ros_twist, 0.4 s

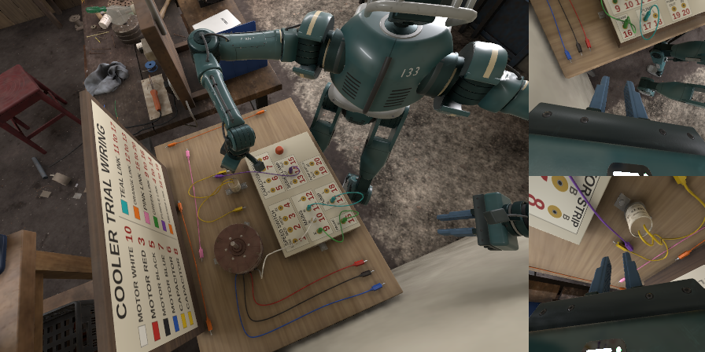R 420 -351 872, 1 -34 -94, 100 2 0, 20. L 420 263 980, 9 -51 -85, -98 -19 0, 25. Base. Camera 698 -46 1598, -35 -23 -91, -40 91 -8

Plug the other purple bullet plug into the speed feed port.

right_twist: {linear: {x: 0.003, y: 0.005, z: -0.068}, angular: {x: -0.03, y: 0.00, z: 0.09}}
right_gripper: {position: 0.020}
left_twist: {linear: {x: 0.000, y: 0.000, z: 0.000}, angular: {x: 0.00, y: 0.00, z: 0.00}}
left_gripper: {position: 0.025}
cmd_vel: {linear: {x: 0.000, y: 0.000}, angular: {z: 0.000}}
